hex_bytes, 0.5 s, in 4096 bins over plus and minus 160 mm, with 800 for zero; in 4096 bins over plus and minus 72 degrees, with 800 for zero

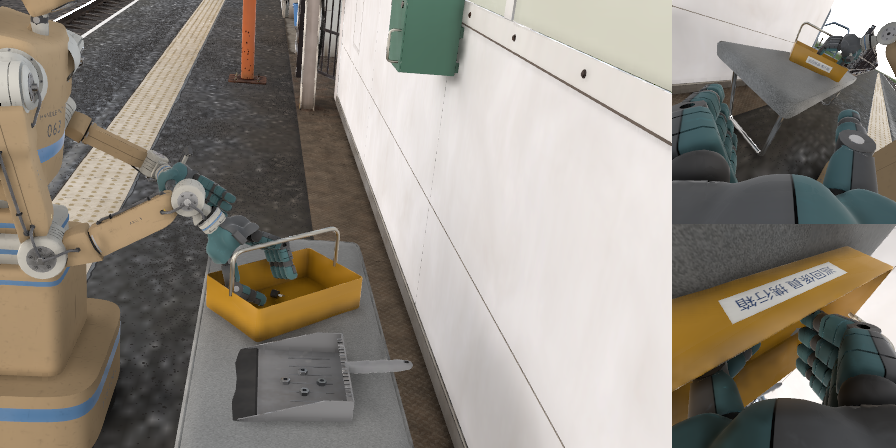R -79 777 1608, 72 70 1, 57 -60 56, 55, tips 0 -49 180, 43 32 184, 14 32 184, -14 32 184, -43 32 184. L -325 807 2144, 67 17 -73, -64 -38 -67, 156, tips 0 97 180, 43 -93 183, 14 -93 183, -14 -93 183, -43 -93 183. Camera 841, 3 36 93, 100 -9 0

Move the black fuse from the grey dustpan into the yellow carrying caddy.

822A603E67358866FBBA48008D580D8008008008008008008008008008008008008008007FF800800800000800800800800800800800800800800800800800800800
